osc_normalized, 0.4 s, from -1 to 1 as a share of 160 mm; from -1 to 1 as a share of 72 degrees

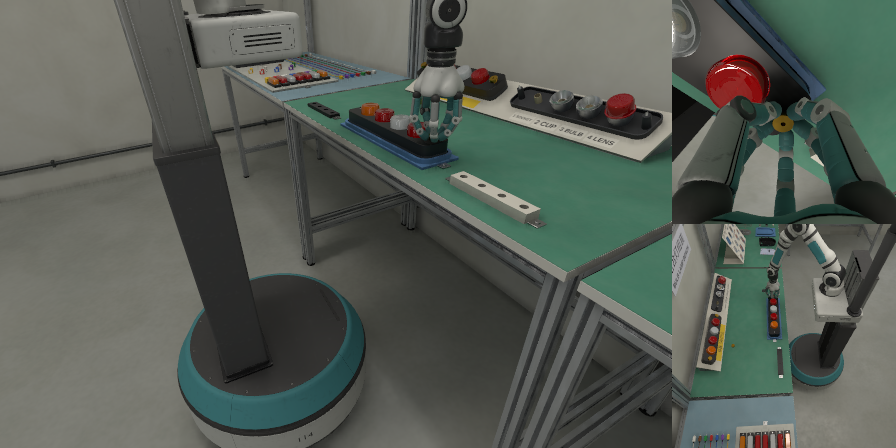R 439 -188 868, 0 0 -100, -11 -99 0, 20, tips 0 -18 147, 17 -4 146, 11 13 147, -9 17 146, -18 -6 148. Base. Camera -92 -882 1167, 31 79 -53, 92 -39 -6

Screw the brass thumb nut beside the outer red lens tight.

[-0.003, 0.000, 0.057, 0.000, 0.002, 0.358, 0.69, 0.000, -0.030, 0.005, 0.019, -0.013, 0.009, 0.026, 0.023, 0.008, -0.008, 0.029, 0.008, -0.037, -0.005, 0.008, 0.000, 0.000, 0.000]
